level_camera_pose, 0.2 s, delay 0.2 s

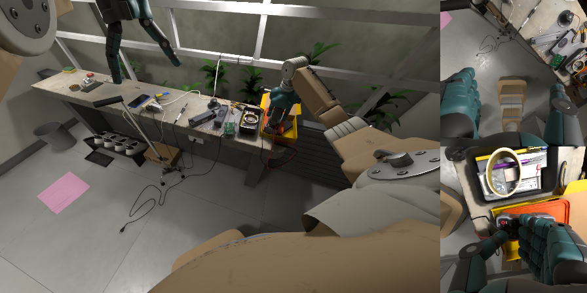R 300 518 620, 4 100 7, 46 -8 88, 23, tips 0 -26 180, 43 22 183, 14 22 183, -14 22 183, -43 22 183. L -238 201 506, 0 100 1, 91 0 42, 156, tips 0 97 180, 43 -93 183, 14 -93 183, -14 -93 183, -43 -93 183. Camera 635, 0 78 63, 100 0 0
R575630405504600507546492588023t500500500i500500500m500500500r500500500l500500500 L440550376500600501591500542156t500500500i500500500m500500500r500500500l500500500

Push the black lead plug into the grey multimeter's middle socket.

R575627405504600508546492588022t500501500i500499500m500499500r500499500l500499500 L440550377
